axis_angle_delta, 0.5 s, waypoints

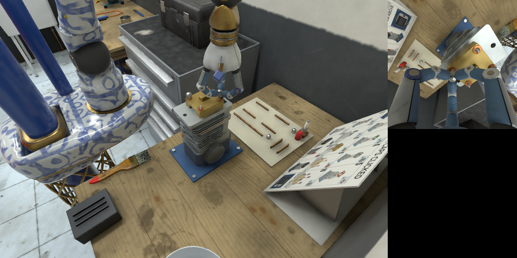R 293 -334 265, 0 1 -100, -26 97 1, 10, tips 0 -13 131, 12 7 131, -11 6 131. Base. Camera -11 -678 622, 36 58 -73, 82 -57 -4

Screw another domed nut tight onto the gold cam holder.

position: 0.1 0.0 -1.0; gripper: 0.0; thumb: 0.0 0.5 -0.4; index: -0.6 -0.6 -0.5; middle: 0.7 -0.4 -0.5
